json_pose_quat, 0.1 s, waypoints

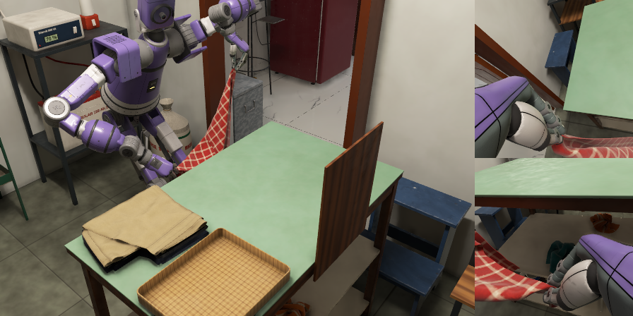R 378 -203 715, -11 61 -79, 99 5 -10, 0, tips 16 42 125, 21 53 126, 2 47 125, -12 47 121. L 410 149 1070, -17 -15 -97, -74 -63 23, 0, tips 15 -45 124, 23 -52 126, 6 -49 126, -12 -47 122. Base. Camera 1591 -1178 1766, -56 63 -54, 75 66 -2
{"right": {"position": [0.378, -0.203, 0.715], "rotation": [0.266, -0.664, -0.672, -0.190], "gripper": 0.000, "thumb": [0.016, 0.042, 0.125], "index": [0.021, 0.053, 0.126], "middle": [0.002, 0.047, 0.125], "ring": [-0.012, 0.047, 0.121]}, "left": {"position": [0.410, 0.149, 1.070], "rotation": [0.106, 0.902, -0.416, -0.046], "gripper": 0.000, "thumb": [0.015, -0.045, 0.124], "index": [0.023, -0.052, 0.126], "middle": [0.006, -0.049, 0.126], "ring": [-0.012, -0.047, 0.122]}, "base": [0.000, 0.000, 0.000]}

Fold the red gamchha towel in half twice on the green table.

{"right": {"position": [0.386, -0.242, 0.751], "rotation": [0.256, -0.666, -0.679, -0.172], "gripper": 0.001, "thumb": [0.020, 0.077, 0.106], "index": [0.019, 0.030, 0.115], "middle": [0.006, 0.036, 0.119], "ring": [-0.012, 0.048, 0.121]}, "left": {"position": [0.413, 0.158, 1.060], "rotation": [0.098, 0.878, -0.465, -0.049], "thumb": [0.020, -0.078, 0.105], "index": [0.019, -0.030, 0.115], "middle": [0.005, -0.037, 0.119], "ring": [-0.012, -0.046, 0.122]}}
